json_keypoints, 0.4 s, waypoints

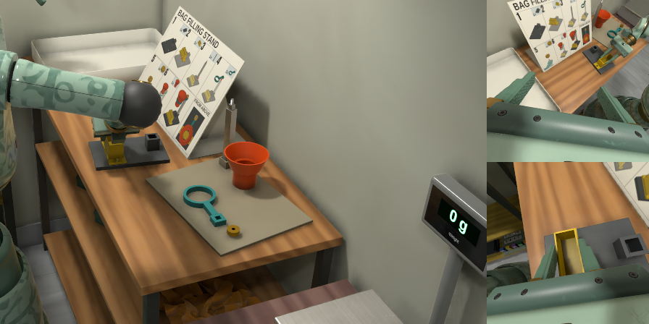R 394 86 55, 2 69 -72, 100 -2 1, 37. L 309 448 308, 59 -50 -63, -67 -74 -4, 110. Camera 103 -1533 1003, 32 79 -52, 94 -33 8
{"right": {"points": [391.6, 3.6, 141.4, 365.2, 86.8, 54.3, 422.1, 85.9, 54.7]}, "left": {"points": [237.6, 507.7, 384.3, 264.9, 399.7, 305.4, 352.3, 495.9, 311.2]}}

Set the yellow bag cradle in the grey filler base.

{"right": {"points": [393.2, 4.6, 141.0, 354.1, 86.8, 53.2, 434.1, 86.1, 53.3]}, "left": {"points": [237.5, 507.6, 384.3, 264.8, 399.6, 305.5, 352.2, 495.7, 311.3]}}
